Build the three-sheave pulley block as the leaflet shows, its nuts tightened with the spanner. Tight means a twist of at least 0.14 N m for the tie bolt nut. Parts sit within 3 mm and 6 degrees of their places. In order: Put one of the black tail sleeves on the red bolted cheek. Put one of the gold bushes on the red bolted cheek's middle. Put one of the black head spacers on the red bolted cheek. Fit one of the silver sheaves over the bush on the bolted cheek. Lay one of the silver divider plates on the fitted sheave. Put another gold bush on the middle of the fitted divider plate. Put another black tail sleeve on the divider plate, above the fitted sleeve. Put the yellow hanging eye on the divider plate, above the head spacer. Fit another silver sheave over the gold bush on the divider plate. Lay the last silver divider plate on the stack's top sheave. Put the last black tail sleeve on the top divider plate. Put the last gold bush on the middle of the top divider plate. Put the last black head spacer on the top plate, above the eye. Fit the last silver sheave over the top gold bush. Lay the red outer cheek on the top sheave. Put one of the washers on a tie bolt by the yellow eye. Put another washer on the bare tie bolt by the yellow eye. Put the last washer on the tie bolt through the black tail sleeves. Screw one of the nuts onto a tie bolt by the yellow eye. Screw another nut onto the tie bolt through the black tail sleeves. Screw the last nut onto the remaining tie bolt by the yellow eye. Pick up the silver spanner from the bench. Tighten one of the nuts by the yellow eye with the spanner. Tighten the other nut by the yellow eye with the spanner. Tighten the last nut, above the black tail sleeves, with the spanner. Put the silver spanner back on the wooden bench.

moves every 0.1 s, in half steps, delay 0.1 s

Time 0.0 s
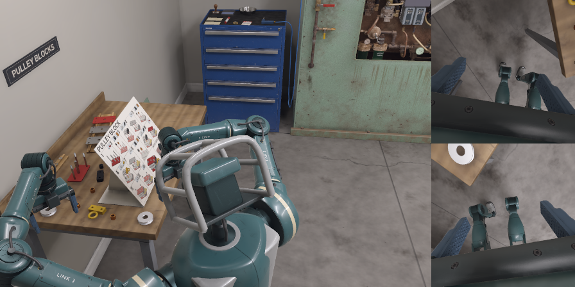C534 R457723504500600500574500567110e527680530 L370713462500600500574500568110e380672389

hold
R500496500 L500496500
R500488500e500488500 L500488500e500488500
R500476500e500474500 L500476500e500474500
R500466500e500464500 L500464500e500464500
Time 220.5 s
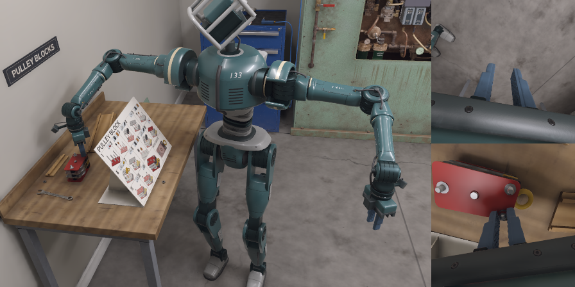C534 R346745596499600500462500593013e383662655 L621741476500600500521500402026e630664547

R500500500500508500500
R500500500500546500497
R500500500500586500497
R500500500500604498497
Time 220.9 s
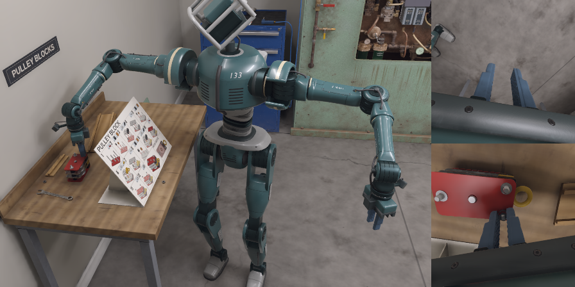C534 R346745596499600500484500599012e383662655 L621741476500600500521500402026e630664547

R500500500500608498505
R500500500500610500500
R500500500500610500500
R500500500500608500500
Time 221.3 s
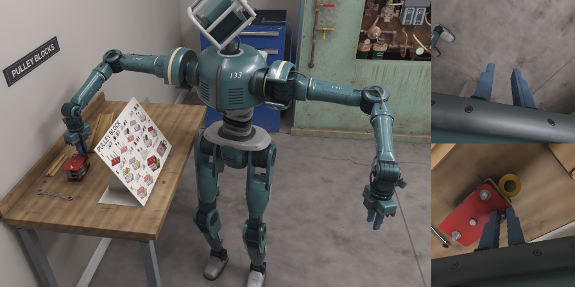C534 R346745596500600500560500580012e383662654 L621741476500600500521500402026e630664547

R500500500500608500500
R500500498500610500500
R500500498500610500500
R500500498500608500500
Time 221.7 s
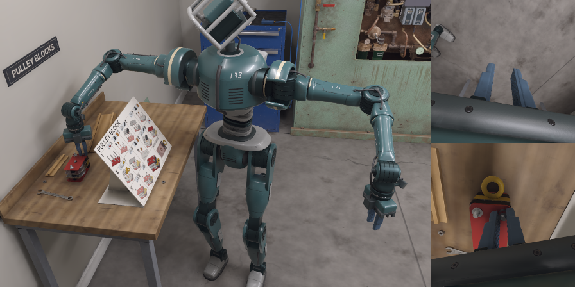C534 R346745596500600500599500513012e383662654 L621741476500600500521500402026e630664547

R500500498500610500500
R498500498500610500500
R498500498500610500500
R498500500500610500500
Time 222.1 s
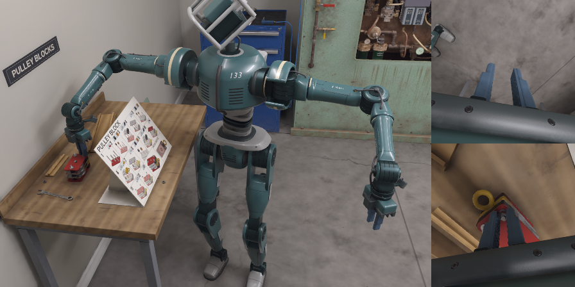C534 R346745596500600500584500446012e383662654 L621741476500600500521500402026e630664547

R498500500500608500500
R498500500500608500500
R498500500500610500500
R498500500500610500500
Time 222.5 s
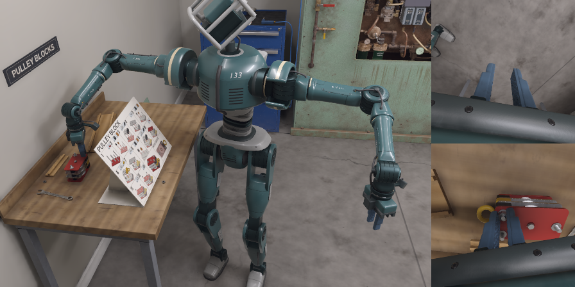C534 R346745596500600500509500400012e383662654 L621741476500600500521500402026e630664547

R498500500500610500500
R498500500502610500500
R498500500502610500500
R498500500500610500500
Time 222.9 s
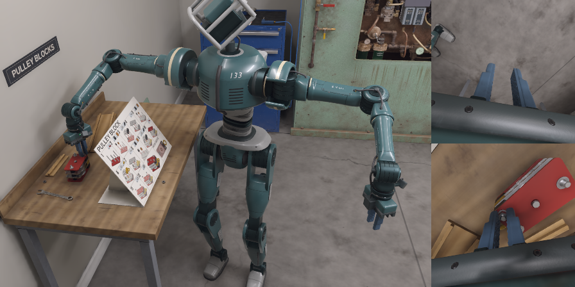C534 R346745595500600500434500425012e383662654 L621741476500600500521500402026e630664547

R498500500500608500500
R498500500500608500500
R498500500500602500510
R500500500500566500507
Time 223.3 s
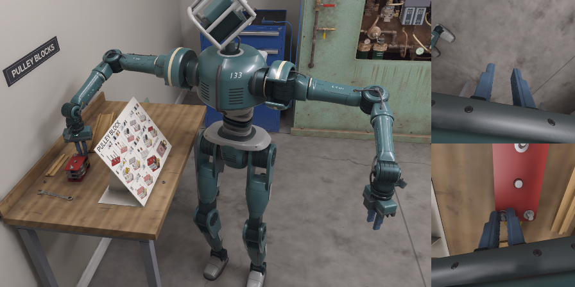C534 R346745595500600500400500494012e383662654 L621741476500600500521500402026e630664547

hold
hold
R500500500500492500500
R500500500500456500500
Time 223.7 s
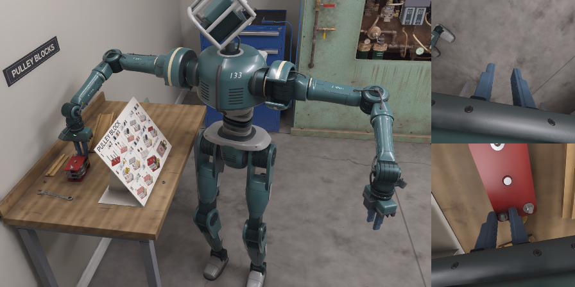C534 R346745595500600500401500514019e383662654 L621741476500600500521500402026e630664547

R500500500500414500500
R500500500500394500500
R500500500500390500500
R500500500500390500500
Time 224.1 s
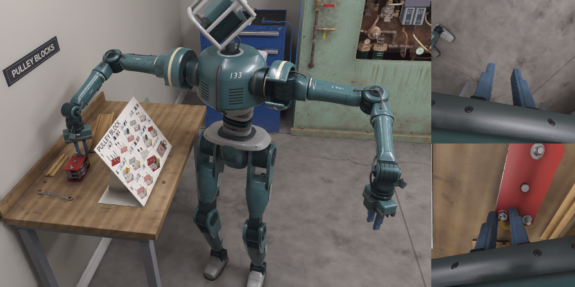C534 R346745595500600500411500454019e383662654 L621741476500600500521500402026e630664547

R500500500500390502500
R500500500500392502500
R500500500500392500500
R500500500500390500500
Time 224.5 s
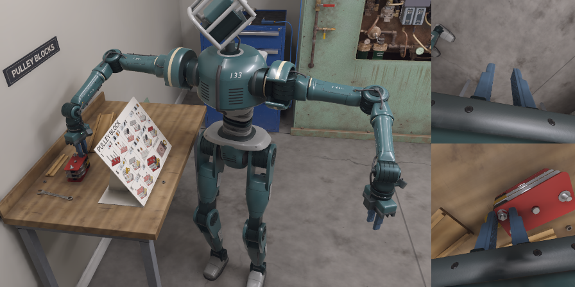C534 R346745595500600500471500404019e383662654 L621741476500600500521500402026e630664547

R500500500500390500500
R500500500500390500500
R500500500500390500500
R500500500500392500500
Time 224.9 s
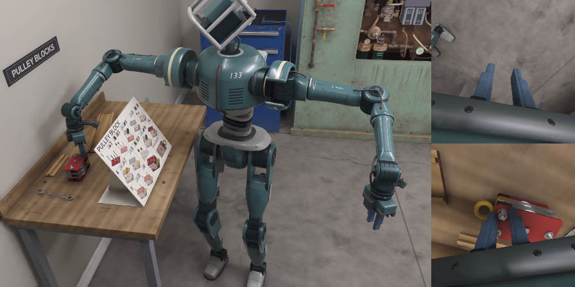C534 R346745595500600500550500413019e383662654 L621741476500600500521500402026e630664547

R500500500500392500500
R500500500500390500500
R500500500500390500500
R500500500500390500500
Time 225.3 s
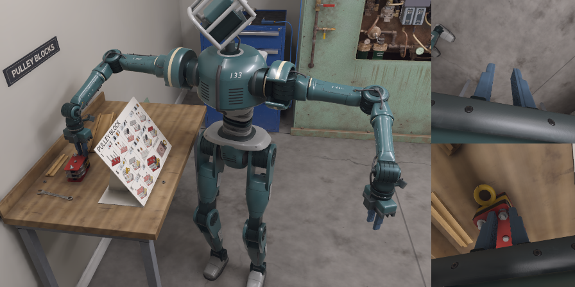C534 R346745595500600500597500475019e383662654 L621741476500600500521500402026e630664547

R500500502500390500500
R500498500500392500500
R500498500500390500500
R500500500500390500500
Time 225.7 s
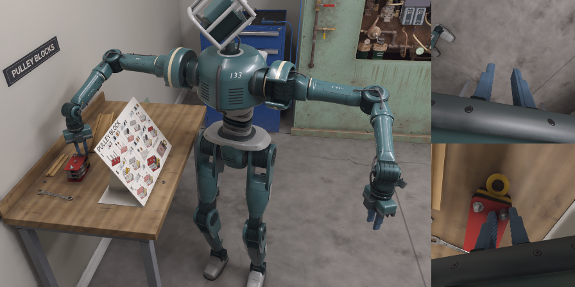C534 R346744595500600500585500553019e383662654 L621741476500600500521500402026e630664547

R500500500500390500500
R500500500500392500500
R500500500500392500500
R500500500500390500500
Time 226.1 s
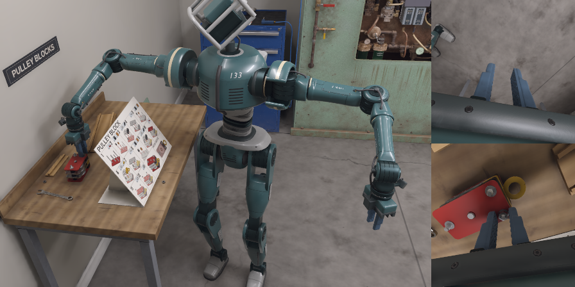C534 R346744596499600500521500598019e383661654 L621741476500600500521500402026e630664547

R500500500500398500500
R500500500500436500500
R500500500500476500500
hold
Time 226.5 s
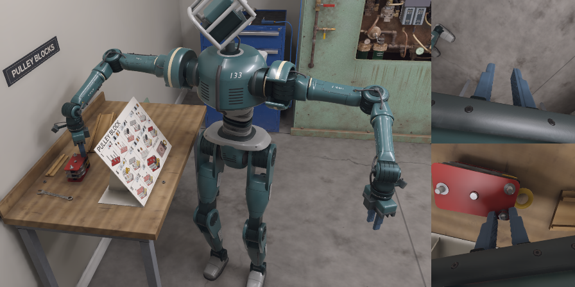C534 R346744595500600500464500593019e383661654 L621741476500600500521500402026e630664547

hold
R500500500500500500490
hold
hold
hold
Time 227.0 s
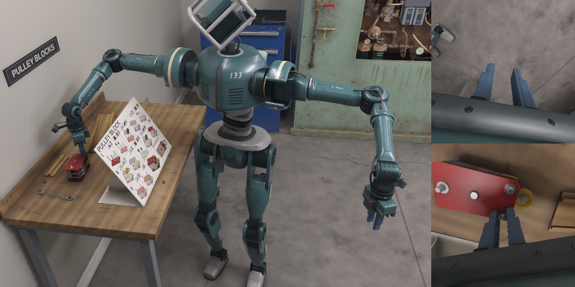C534 R346744596500600500462500593013e383661654 L621741476500600500521500402026e630664547

R500500500500508500500
R500500500500546500497
R500500500500586500497
R500500500500604500497
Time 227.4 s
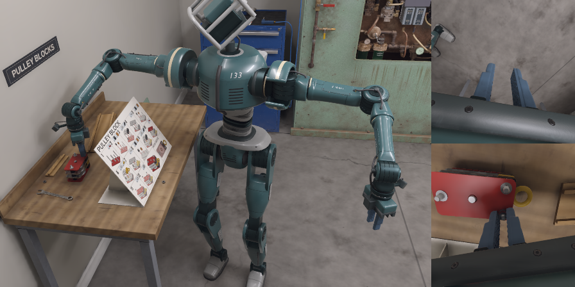C534 R346744596499600500484500599012e383661654 L621741476500600500521500402026e630664547

R500500500500608500505
R500500500500610500500
R500500500500610500500
R500500500500610500500
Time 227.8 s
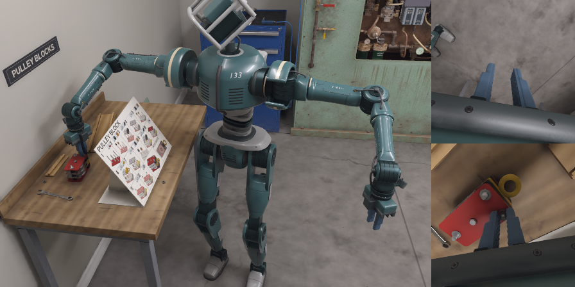C534 R346745596500600500560500580012e383661654 L621741476500600500521500402026e630664547

R500500500500608500500
R500500500500610500500
R500500500500610500500
R500500500500610500500
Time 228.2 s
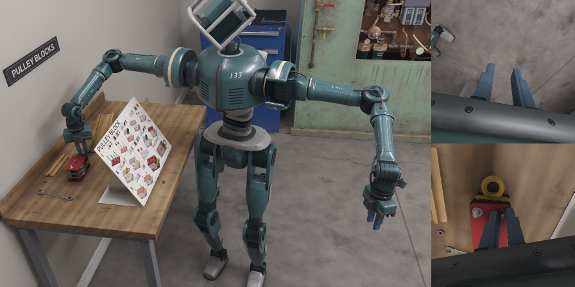C534 R346745596500600501599500513012e383661654 L621741476500600500521500402026e630664547

R500500500500610500500
R500500500500608500500
R498500500500608500500
R498500500500610500500
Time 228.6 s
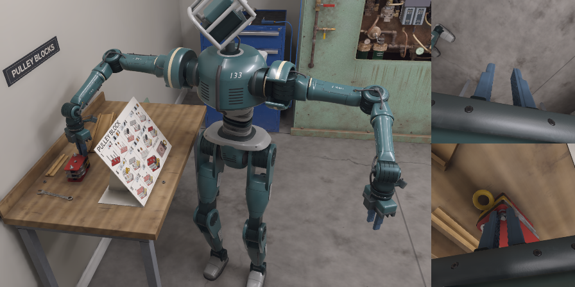C534 R346745596500600500578500438012e383661654 L621741476500600500521500402026e630664547

R498500500500610500500
R498500500500610500500
R498500500500610500500
R498500500500610500500
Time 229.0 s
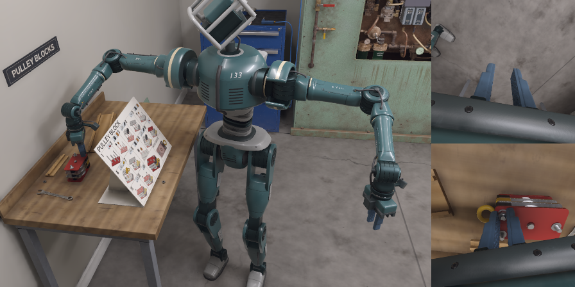C534 R346745596501600500509500400012e383661654 L621742476500600500521500402026e630664547

R498500500500610500500
R498500500502610500500
R498500500502608500500
R498500500500608502500
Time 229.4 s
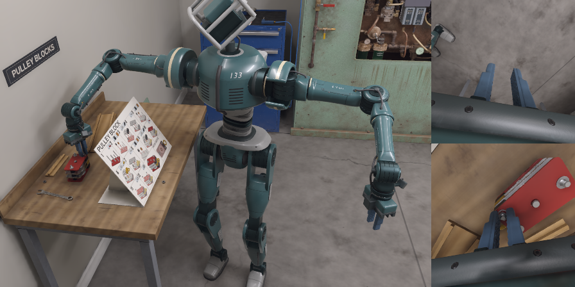C534 R346745595501600500434501425012e383661654 L621742476500600500521500402026e630664547

R498500500500610502500
R498500500500610500500
R500500500500602500510
R500500500500564500507
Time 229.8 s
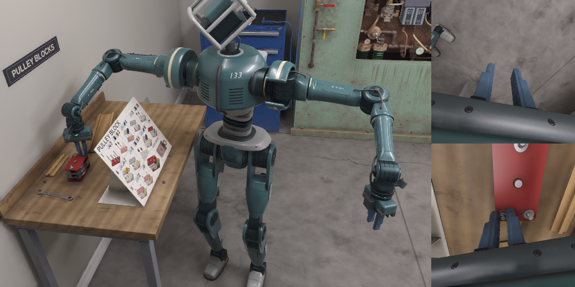C534 R346745595500600500400500495012e383661654 L621742476500600500521500402026e630664547

R500500500500524500500
hold
hold
hold
R500502500500492500500
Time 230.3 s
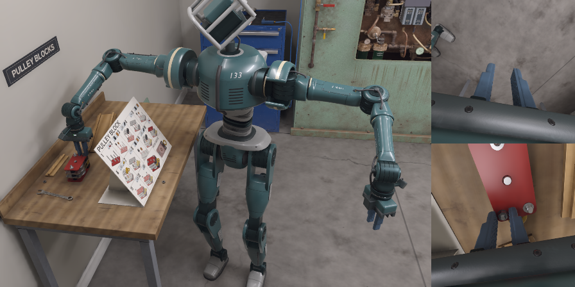C534 R346745595500600500401500514019e383661654 L621741476500600500521500402026e630664547

R500500500500454500500
R500500500500412500500
R500500500500392500500
R500500500500386500500
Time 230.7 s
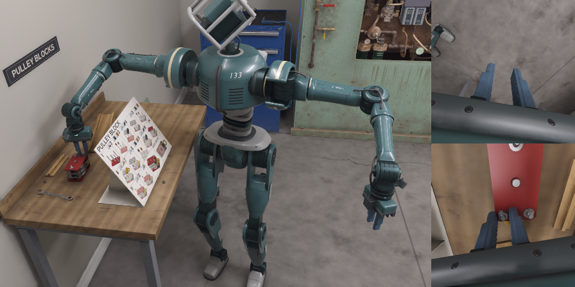C534 R346745595500600500400500491019e383661654 L621741476500600500521500402026e630664547

R500500500500386500500
R500500500500386500500
R500500500500386500500
R500500500500388500500
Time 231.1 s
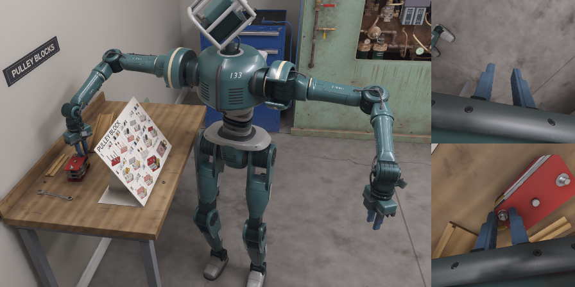C534 R346745596500600500439500421019e383661654 L621741476500600500521500402026e630664547

R500500500500386500500
R500500500500386500500
R500500500498386500500
R500502500498386500500
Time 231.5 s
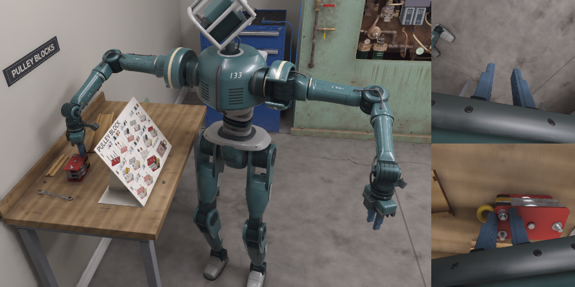C534 R346745596500600501528500404019e383662654 L621741476500600500521500402026e630664547

R500502500500388500500
R500500500500386500500
R500500500500386500500
R500500500500388500500
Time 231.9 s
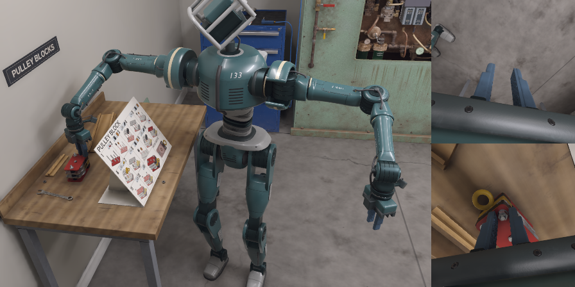C534 R346745595500600500590500456019e383662654 L621741476500600500521500402026e630664547

R500500500500386500500
R500500500500386500500
R500500500500386500500
R500500500498394500500
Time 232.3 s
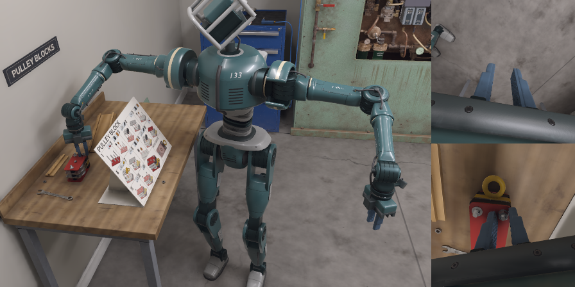C534 R346745596500600501593500537019e383662654 L621741476500600500521500402026e630664547

R500500500498432500500
hold
hold
hold
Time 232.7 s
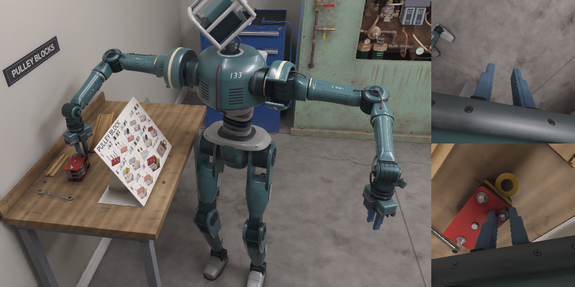C534 R346745595500600500563500578019e383661654 L621741476500600500521500402026e630664547

R500500500500500500490
hold
hold
hold
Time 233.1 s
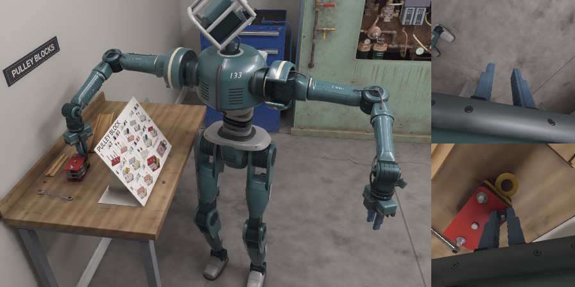C534 R346745596500600500563500578013e383661654 L621741476500600500521500402026e630664547

R500500500500524500500
R500500500500564500497
R500500500502594500497
R500500500502604500497
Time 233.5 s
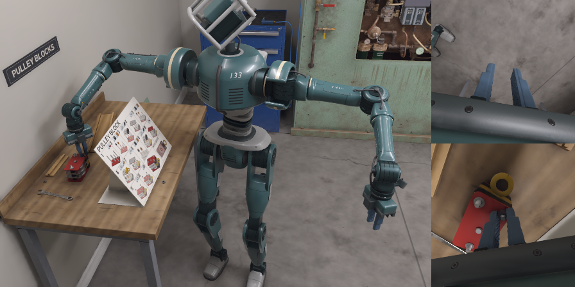C534 R346745596500600500583500555012e383661654 L621741476500600500521500402026e630664547

R500500500500606500505
R500500500498606500500
R500500500500606500500
R500500500500606500500
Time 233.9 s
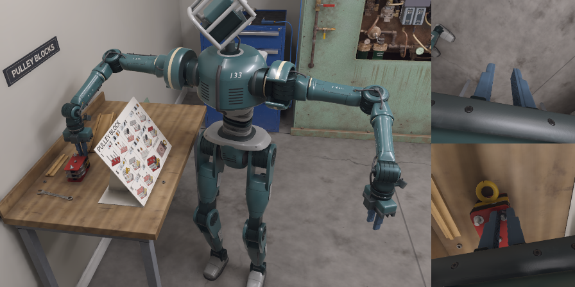C534 R346745595500600500598500481012e383661654 L621741476500600500521500402026e630664547

R500500500500606500500
R500500500500606500500
R500500500500604500500
R500500500500606500500
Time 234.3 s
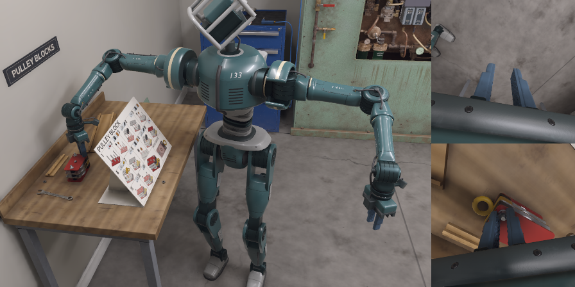C534 R346745596500600500556500417012e383661654 L621741476500600500521500402026e630664547

R500500500500606500500
R500500500500606500500
R500500500500582500500
R500500500500540500500
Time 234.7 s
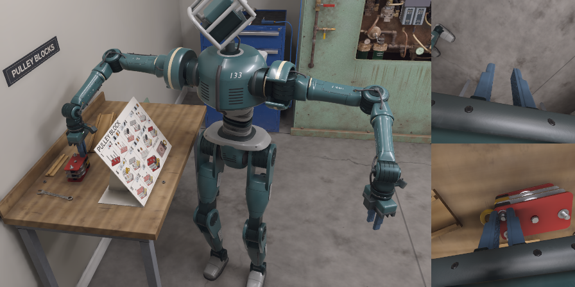C534 R346745596500600500484500401012e383661654 L621741476500600500521500402026e630664547

hold
hold
R500500500500514500500
R500500500500528500500
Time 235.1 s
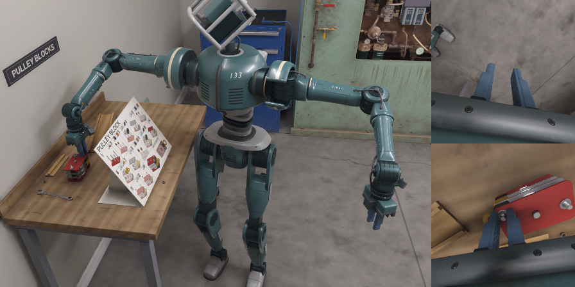C534 R346745596500600500473500404012e383661654 L621741476500600500521500402026e630664547

R500500500500532500500
R500500500500532500500
R500500500500532500500
R500500500500530500500
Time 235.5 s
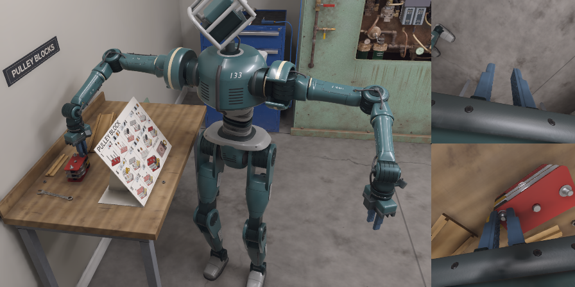C534 R346745596500600500454500411012e383661654 L621741476500600500521500402026e630664547

R500500500500524500500
R500500500500516500500
R500500500500512500500
R500500500500498500500
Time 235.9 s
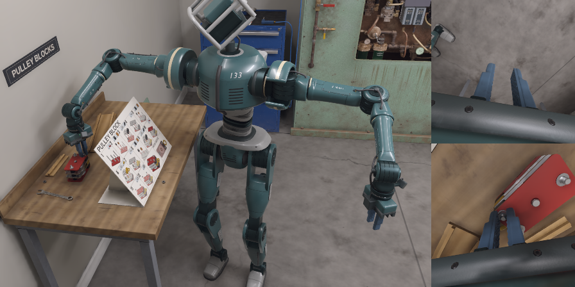C534 R346745596500600500438500422012e383661654 L621741476500600500521500402026e630664547

hold
hold
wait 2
R500500500500500500510
R500500500500500500508
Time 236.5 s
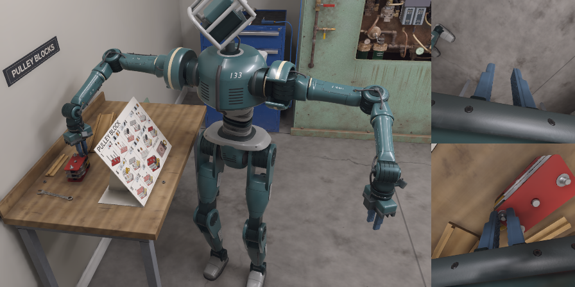C534 R346745596500600500439500421012e383661654 L621741476500600500521500402026e630664547

hold
hold
R500494500
R500474500
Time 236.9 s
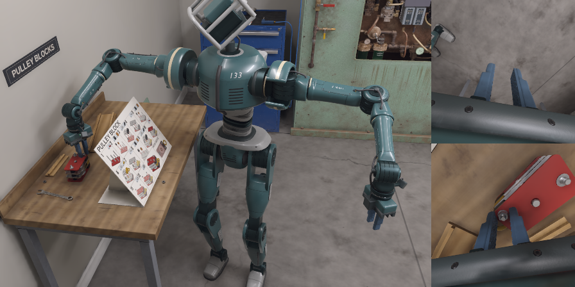C534 R346745596500600500439500421020e383661654 L621741476500600500521500402026e630664547

R498450500
R488424499500498500500
R476410496502494498500
R461404492504492496500
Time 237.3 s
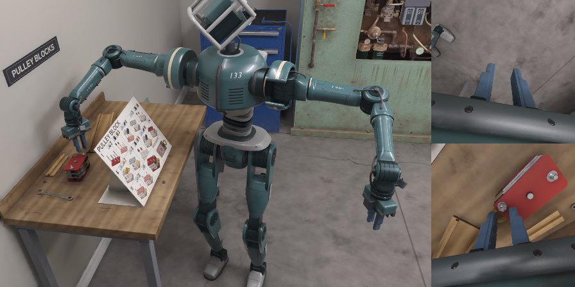C534 R346738595500600500439500421020e384656655 L621741476500600500521500402026e630664547

R449408491504490496500
R444410492504490496500
R446414495504490496500
R458430494504490496500
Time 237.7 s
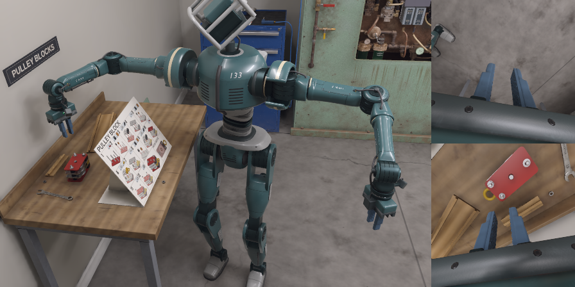C534 R335715594502600502445503416020e382666651 L621741476500600500521500402026e630664547

R469444493504490498500
R473452493504492498500e489496447
R479452494504488498500e490470461
R489448491504478500500e490452477
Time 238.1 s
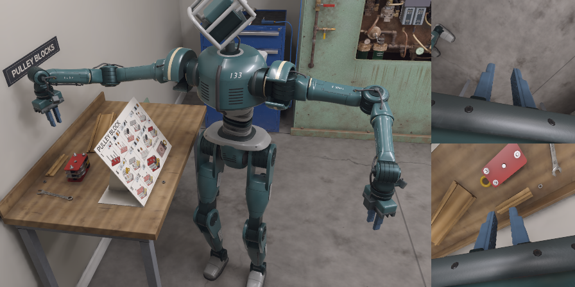C534 R328702593504600505451506413020e379672637 L621742476500600500521500402026e630664547

R497444488502470500500e495446487 Le502498500
R503444488502466500507e499446494 Le502500500
R523450488502456500500e501454510 Le502500500
R544460484500444500500e505466527 Le502500500
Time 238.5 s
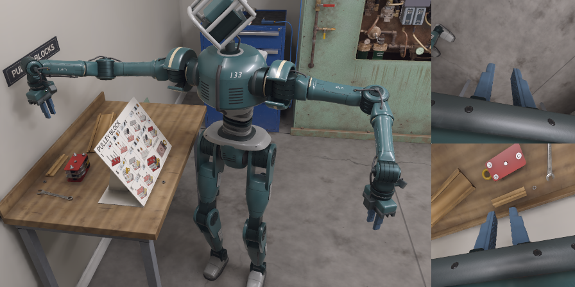C534 R327690591504600508469508405022e378661633 L621742476500600500521500402026e630663547

R562472484500438500500e508480535
R570480483500436500500e510490539
R574486483498436500500e507496533
R574486481498438500500e507494527
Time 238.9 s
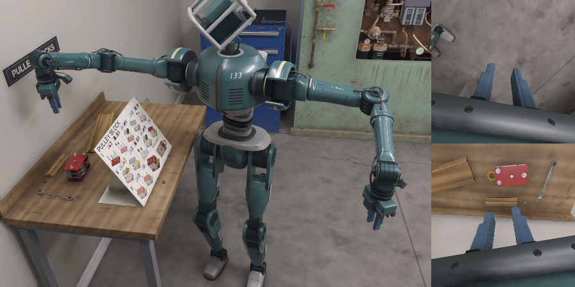C534 R339684587499600508513509401027e379656640 L621742477500600500521500402026e631664547

R576488484498438500500e506498523
R576488482498436498500e506500519
R576488482498436498500e505496513
R574486481498438498500
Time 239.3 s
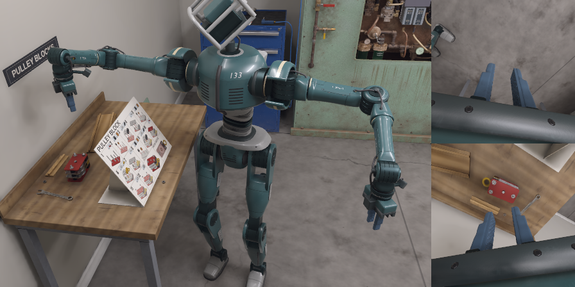C534 R353681584496600506551507414027e380655645 L621742476500600500521500402026e631664547

R574486483498438498500
R576488484498436498500
R576488482498438498500
R576488482500438498500
